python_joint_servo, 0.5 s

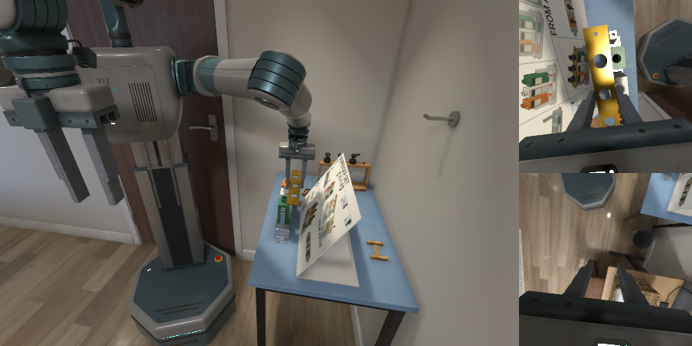R joints 110 5 -96 77 -70 90 -90, 623 66 1218, 0 1 -100, 33 94 1, 52. L joints 97 18 120 135 -71 -63 2, 220 551 933, 0 0 -100, -38 -93 0, 43. Torso joints 807. Base. Camera 992 262 1431, -86 16 -48, 19 98 -1
right.servo_j([1.916, 0.088, -1.678, 1.336, -1.221, 1.572, -1.577])
right.gripper.move(0.052)
left.servo_j([1.700, 0.312, 2.091, 2.351, -1.238, -1.098, 0.043])
left.gripper.move(0.043)
torso.move(0.807)
base.move(0.000, 0.000, 0.000)

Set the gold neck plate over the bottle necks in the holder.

left.servo_j([1.686, 0.296, 2.116, 2.420, -1.181, -1.120, -0.022])
left.gripper.move(0.033)
